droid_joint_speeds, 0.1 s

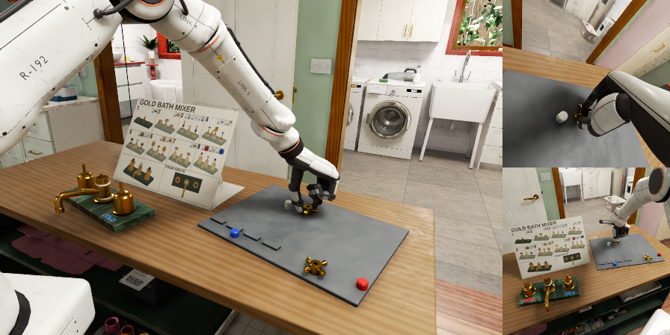R joints 36 46 86 -54 24 62, 637 -474 33, 0 0 -100, 46 -89 0, 9, tips 21 44 177, 22 87 179, 9 61 105, -14 57 94, -30 55 85. Torso joints 547. Base. Camera -191 -369 464, 93 6 -36, 8 -100 2

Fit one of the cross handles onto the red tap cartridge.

[0.00, 0.00, 0.00, 0.00, 0.00, 0.00, 1.00, 0.003, 0.014, -0.007, 0.000, -0.018, -0.016, 0.001, -0.003, -0.022, 0.001, 0.000, -0.012, 0.005, 0.000, -0.015, 0.000, 0.000, 0.000, 0.00]
